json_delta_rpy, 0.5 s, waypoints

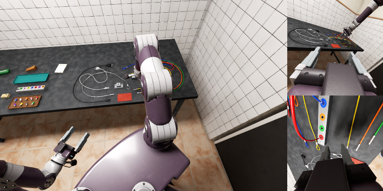R 482 -426 85, 34 -16 -93, -91 18 -37, 36. L 361 86 160, 43 -90 -7, -88 -44 19, 94. Camera -5 -47 817, 40 -36 -84, -66 -75 0

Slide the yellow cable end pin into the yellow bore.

{"right": {"position": {"x": -26.5, "y": 1.8, "z": -5.3}, "rotation": {"roll": 26.3, "pitch": 2.2, "yaw": -19.8}}, "left": {"position": {"x": 0.0, "y": -0.1, "z": 0.0}, "rotation": {"roll": 0.0, "pitch": -0.1, "yaw": 0.0}}}
